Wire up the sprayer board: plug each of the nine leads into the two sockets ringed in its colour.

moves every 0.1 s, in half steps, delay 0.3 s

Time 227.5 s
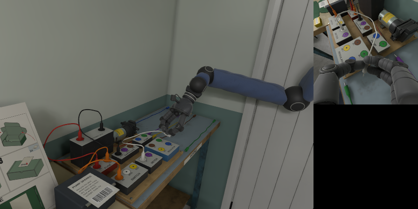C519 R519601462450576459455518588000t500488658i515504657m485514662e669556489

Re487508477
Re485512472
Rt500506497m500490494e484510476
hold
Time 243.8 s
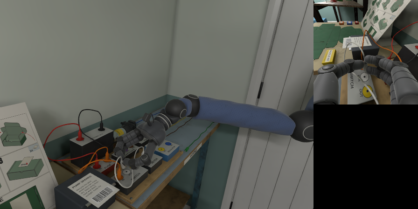C519 R481595396436550442433500574002t500485659i515506660m485512660e644566432

R500506494
R501504497
R505504502i500495497m500495498
R511504506
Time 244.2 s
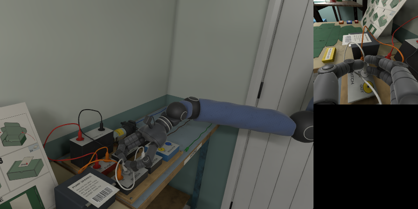C519 R482598397436550441433502574002t500485659i515506661m485512660e645567432

R514506508
R512510508t500507496
R512510508
R511510506503500497500
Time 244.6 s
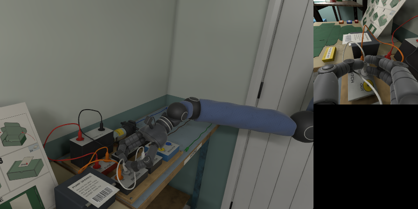C519 R483598398436550441433502574002t500485659i515506661m485512660e646567433

R505504502511500489500
R502502499521500481500
R500500500525498475500
R500500500527498475500
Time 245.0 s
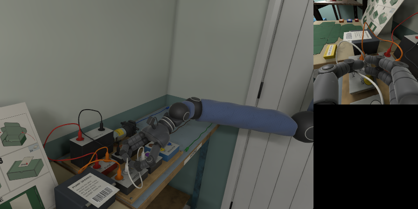C519 R485599400437552442433502574000t500484660i515506660m485508658e647568434

R500500500527500475500
R500500500524500473500
R500500500526498473500
R500500500525498475500
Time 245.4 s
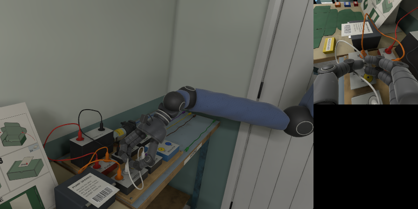C519 R485599400448571452433501574000t500484660i515506659m485508658e639564437

R501506502516500485500
R503516501
R503522501
R503524501
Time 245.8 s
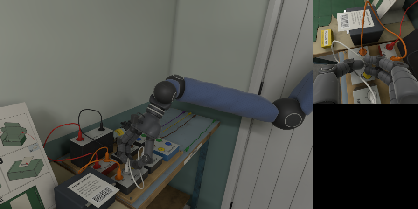C519 R485599400462585465433500574000t500484660i515506659m485508658e626557436

R503528501
R503530501
hold
R504528500
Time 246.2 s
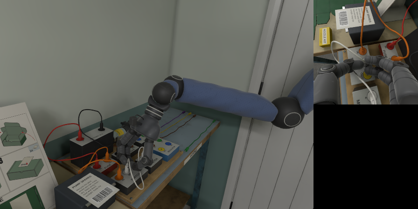C519 R485601400462586465433500574000t500484659i515506658m485508658e625556436

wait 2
R507518502t500508497
R507508502t500505498i500500503m500503500
R505506502t500499499i500509504m500509501
R504504500502500499500t500495500i500514504m500512502
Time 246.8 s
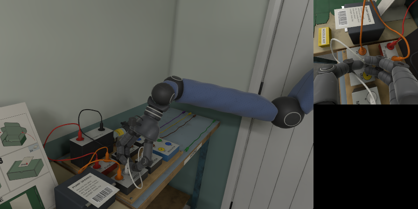C519 R484601400462586465433500574001t500483659i515506656m485508658e624556436

Rt500494500i500516504
R507500502i500516505m500506501
R510488505t500498500
R511474506i500502501m500501500
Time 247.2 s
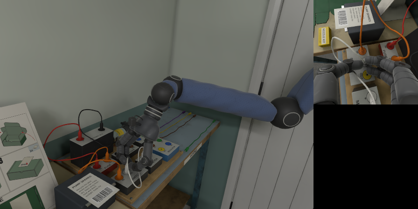C519 R485601400463587466433500574007t500482658i515509656m485515659e624556436

R511472506i500498500
R512470508500502500500t500501500i500497499
R517456521496518501500
R521446537493536505500e536522494
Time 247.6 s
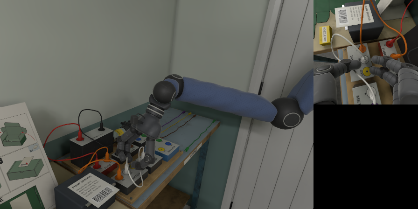C519 R486600402463587466433500574022t500477659i515523661m485520660e625557436

R522454541491550504500e557532493
R520468540489558504500
R517478538486560503500
R514482542484562504500
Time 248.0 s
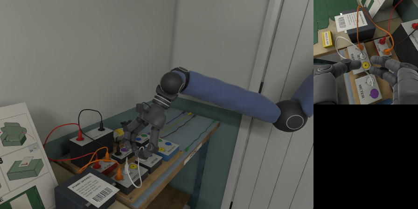C519 R489591407457585470444501583020t500478659i515521660m485520660e629559434

R513484544484562502500
R515488550483560500500e552516535
R515490550483560500500
R515494554482560498500
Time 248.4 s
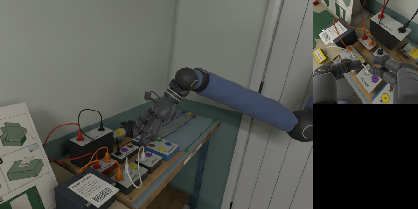C519 R492585417445582483485510598020t500478659i515521660m485520660e644567431

R513496555481560497500
R512498560480560493500e507502508
R512502564481558490500e499500496
R512506564480558488500e490496508
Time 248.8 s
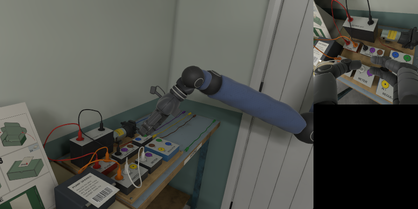C519 R495584429442581497530524592020t500478659i515521660m485520660e653569436

R514508568482558488500e479490530
R511512573485558484500e469484542
R509516572486558482500
R510522569486560482500
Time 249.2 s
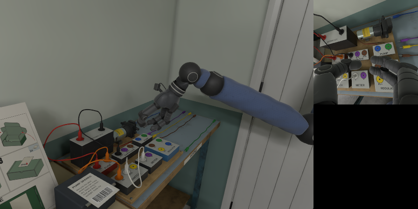C519 R498584443450586508568534565020t500478659i515521660m485520660e653570434

R510526569489560483500e449466572
R510528563491560482500e442460572
R507530555493562483500e433452571
R506530547496560484500e430448562
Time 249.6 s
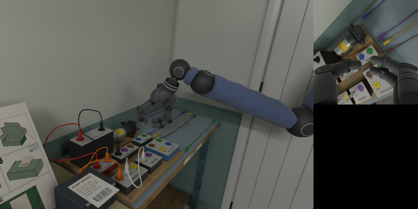C519 R500589460466593516592529525020t500478659i515521660m485520660e646566444

R504530533497560486500e426446548
R501528525498562488500e425444534
R502526516500560489500e424446519
R503524514501556491500
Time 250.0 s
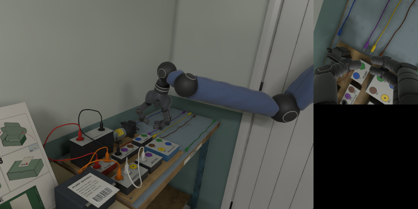C519 R502597473486597521596518480020t500478659i515521660m485520660e634557458

R501518508502538493500
R501510502500516496500
R503502497
hold
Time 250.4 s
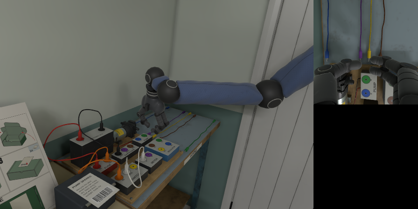C519 R503603477502597523581512443020t500478659i515521660m485520660e620546464

hold
hold
R496506501499492498500e487500477
R491516505499482498500e482500464
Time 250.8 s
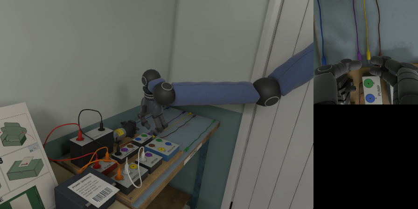C519 R503606478507597522574510433020t500478659i515521660m485520660e618544464

R490518508497478499500e480500459
R493516509497480497500e485502461
R498516507499488498500
R505516507
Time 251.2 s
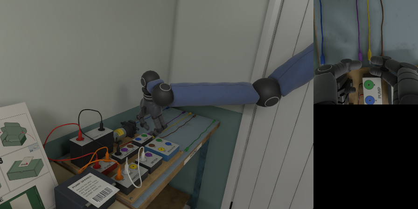C519 R502608479507597522578509438020t500478659i515521660m485520660e616544461

R508510505
R510500509
R511498513
R515498516
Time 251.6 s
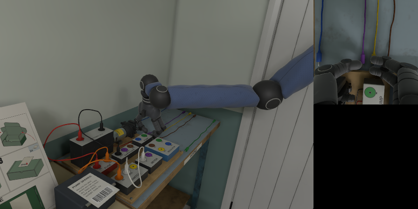C519 R501613481506598521584506446020t500478659i515521660m485520660e615546455

R515498516
R512494515
R507482508i500500501m500501501
R504470500500500500500
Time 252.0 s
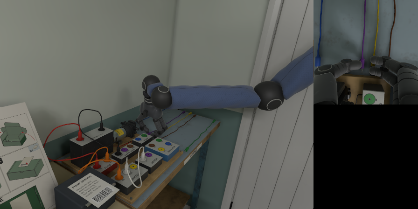C519 R503613484506598521584507446019t500478659i515520660m485520660e617547457

R514474499488500502500
R527486502477500507500
R534494506473502508500
R532496505475502508500
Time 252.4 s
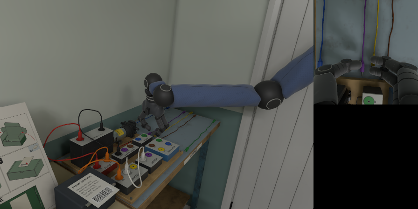C519 R505611486506598521584507446019t500478659i515521660m485520660e619546461

R520498501484500504500
R506498500496500500500
hold
hold
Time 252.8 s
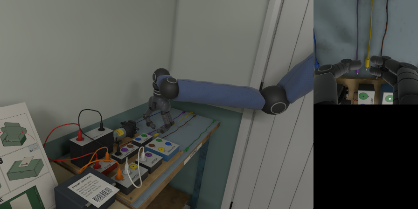C519 R511609487500600502583501444019t500478659i515520661m485520660e626552458

hold
hold
R504494499
hold
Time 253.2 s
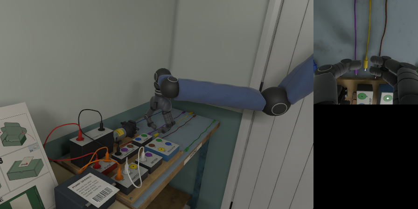C519 R511609487500600500583500444019t500478659i515520661m485520660e626552458

hold
hold
R500506496t500501499i500498499m500499499
R500518494500502500500t500505498i500496498m500496498
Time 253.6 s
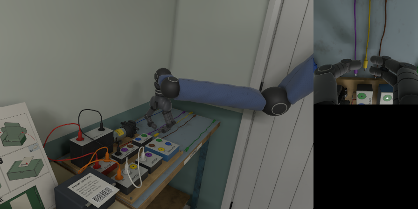C519 R512609487500600500583500444019t500478659i515520661m485520660e626552458

R499522492t500502499i500498499m500498499
R500520496t500505498i500496498m500496498
R504516499t500499501i500501501m500501501
R503512497
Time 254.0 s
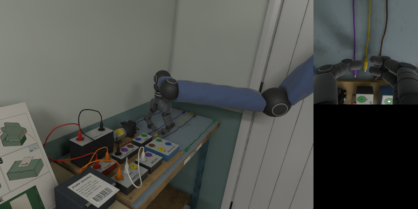C519 R511612487500600500583499444015t500481657i515518659m485518659e625552456

Rt500497502
hold
hold
hold
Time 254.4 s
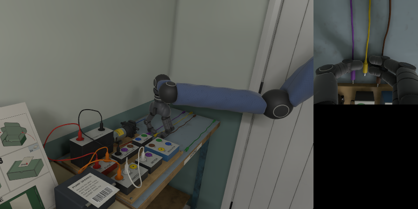C519 R511616487500600500583499444014t500481658i515518659m485518659e624553451

Rt500505501i500496501m500496501
hold
Rt500505500i500495500m500495500
Rt500504500i500495500m500495500
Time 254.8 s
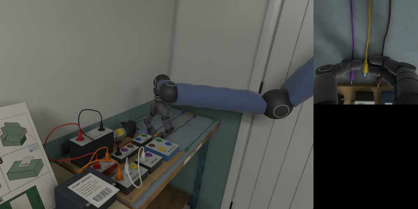C519 R511616487500600500583500444015t500481658i515518660m485518660e624553451

Rt500499500i500495500m500499500
Ri500495500
Ri500494499
R502500499i500494500
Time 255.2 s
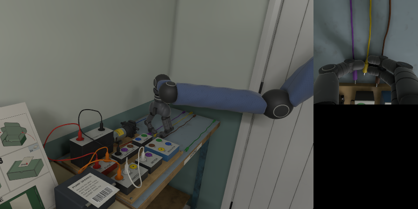C519 R511616487500600500583500444005t500485659i515513661m485514661e624553451

Ri500499500
Rt500504498i500498498m500497498
Rt500507497i500496497m500494498
Rt500508496i500494497m500493497
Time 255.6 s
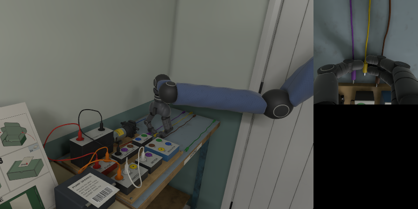C519 R511616487500600500583500444006t500483659i515509661m485514660e624553451

Ri500494497
hold
hold
hold
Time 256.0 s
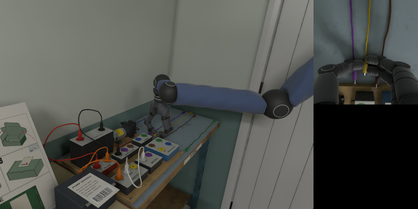C519 R511616487500600500583500444003t500485658i515509660m485513660e624553451

R504492499
R503482497501500502500
R505472496505492507500
R510460492510480513500
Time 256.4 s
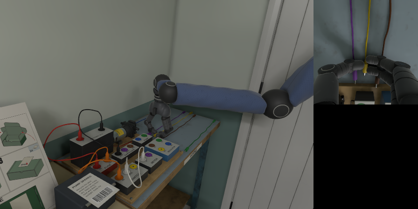C519 R511616487500600500583500444003t500485658i515509660m485513660e624553451

R515438483515466522500
R516416475522456528500
R512408465526452528500
R509412456525452527500
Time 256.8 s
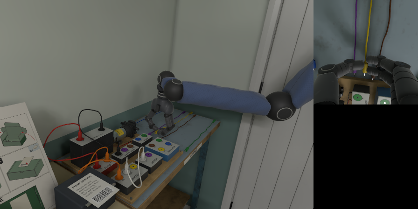C519 R512610486493600505588509453003t500485658i515509660m485513660e629556454

R503420443528450521500
R500430434529448519500
R494442425529448514500
R494454419530448510500
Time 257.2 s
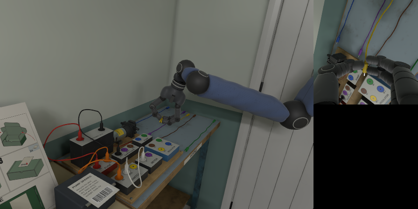C519 R514590478469594516594533491003t500485658i515509660m485513660e646564453

R493466415531446507500
R491478411529444508500
R489492412529446508500e545530401
R491508416528448511500e553528393
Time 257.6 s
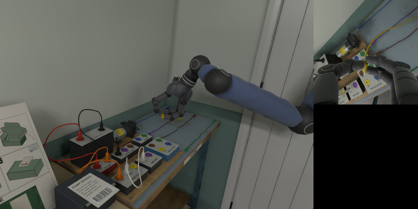C519 R512579461453586520585538536003t500485658i515509660m485513660e655567451

R491520428528450512500e564528378
R495532442528454517500e572524377
R498542458530456521500
R503550475531460524500
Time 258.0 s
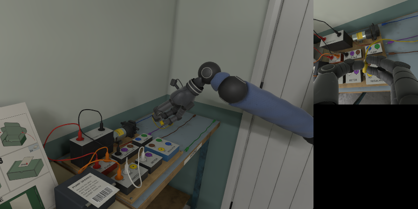C519 R509579443441579517560530574003t500485658i515509660m485513660e664572437

R506550493532464526500e586510494
R509546507532466528500e580506540
R510534513527472526500
R508522514521480520500
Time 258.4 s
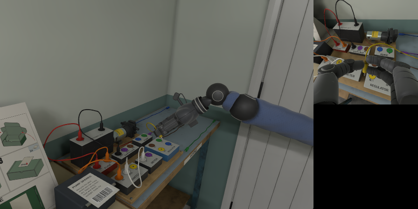C519 R508588435426566512530516594003t500485658i515509660m485513660e680576420

R505510509511488511500
R503502503504496505500
hold
hold
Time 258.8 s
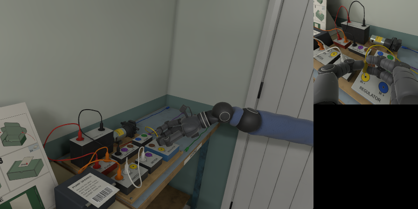C519 R509594438414551509510500599003t500485658i515509660m485513660e693577428

R502498499
hold
hold
R502500499
hold
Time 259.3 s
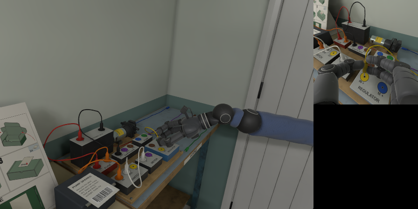C519 R509595438414550508510500600003t500485658i515509660m485513660e695577430

R501498497
hold
hold
R501506497
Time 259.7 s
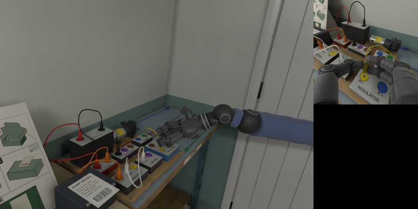C519 R509595438414550508510500600003t500485658i515509660m485513660e695577430

R499512498t500506497i500495497m500495498
R499512498i500495498
R497508499
R499506498t500505498
hold
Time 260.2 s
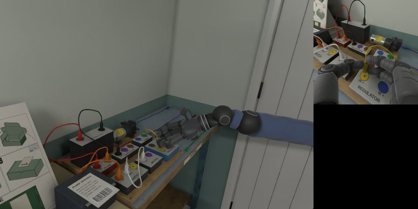C519 R509597438414550508510500600003t500485658i515509660m485513660e695577430

R506498498
R512496497
R514496497
R514496497i500496498m500497499
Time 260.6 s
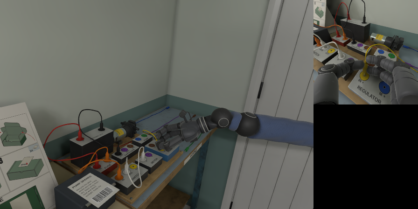C519 R509599438414550508510500600003t500485658i515509661m485513660e695577430

R514498497t500504498
R514500497
R514504497
R514508497t500506497i500496498m500496498
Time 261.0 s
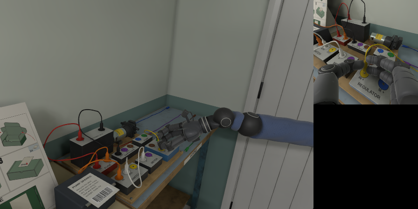C519 R511598438414550508510500600003t500485659i515509660m485512660e697577429

R514508499
R513504499500500496500
R508504499498500484500e485500512
R503498497498500473500
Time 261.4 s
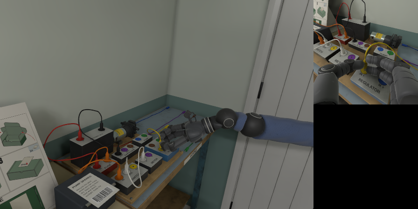C519 R513599438414550508510500600003t500485659i515509660m485511660e699577429

R501498497498500467500
R501498497497500465500i500495498
R501496497497500465500i500494498
R501496497497500465500
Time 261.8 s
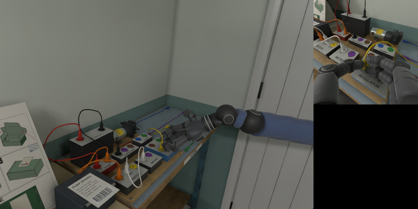C519 R515599438420559508510500600001t500485659i515509660m485509659e696577430

R499496498497500465500
R499498498498500467500
R501506497498500479500
R501514497
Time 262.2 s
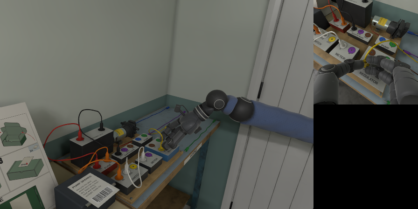C519 R515599438437578506509500600001t500485660i515509660m485509659e683576428

R504522499
R502528499
R502532499
R501532497
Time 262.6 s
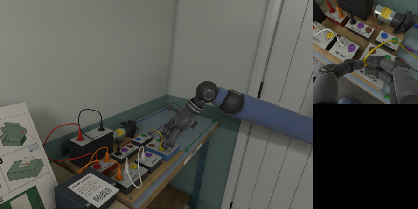C519 R515599437449586505509500600001t500485659i515509659m485509659e674575425

hold
hold
R505518496i500495502
R505508496t500503498i500499502m500502500
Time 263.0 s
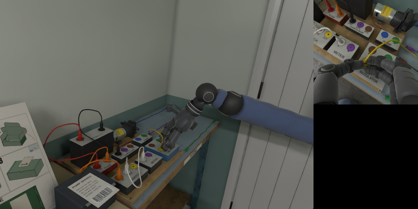C519 R515601438449586505510500600001t500485659i515509657m485509659e674575425

R505504496t500498499i500506503m500508501
R505502496t500493500i500511503m500511501
Rt500492501i500512504
R506498498t500495501i500512505m500506501
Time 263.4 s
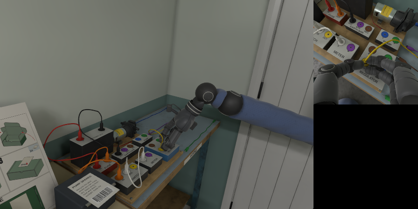C519 R515601438450586505510500600002t500485659i515509657m485510659e673575425

R510490498i500511505
R514476499500500500500i500505502
R520458503i500499499
R520446512503500497500
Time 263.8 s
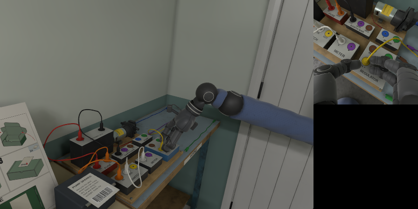C519 R516601437450587505509500600020t500478659i515520660m485520660e674575426

R520440540514496482500
R519438572528490468500
R513456600532484460500i500499500e419470594
R507478611526478458500e418470554
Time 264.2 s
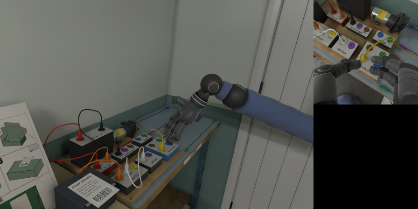C519 R520592440453588506509498600021t500478659i515522660m485521660e675575425

R502494611519468460500
R502504611514460464500
R502516611505454470500
R501526611499448475500
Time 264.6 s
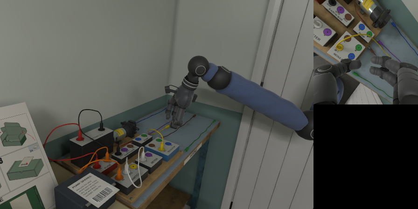C519 R523585463477595521490476597020t500478659i515521660m485521660e661570445

R499538608494446479500
R498548604491448482500
R495560592487450484500
R496566577483452485500
